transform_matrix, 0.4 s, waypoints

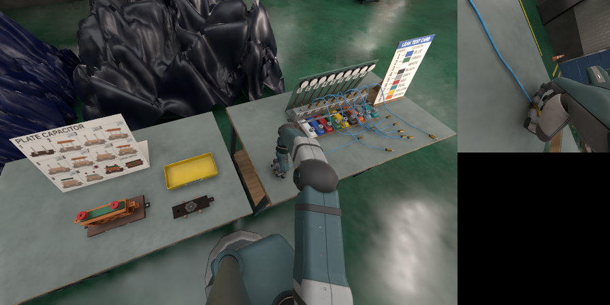R 298 455 798, -40 6 -92, 3 -100 -7, 0, tips 19 37 104, 22 62 103, 6 43 70. Base. Head 70 60. Camera -40 232 1566, 17 47 -86, 94 -34 0
matrix: 0.917 0.025 -0.398 0.298 0.053 -0.997 0.058 0.455 -0.395 -0.074 -0.916 0.798; gripper: 0.000; thumb: 0.019 0.037 0.104; index: 0.022 0.062 0.103; middle: 0.006 0.043 0.070
base: 0.000 0.000 0.000
head: 1.227 1.046

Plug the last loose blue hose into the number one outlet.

matrix: 0.912 0.035 -0.409 0.304 0.071 -0.995 0.074 0.456 -0.404 -0.097 -0.910 0.796; thumb: 0.021 0.052 0.095; index: 0.021 0.048 0.099; middle: 0.006 0.043 0.066
base: 0.000 0.000 -0.001
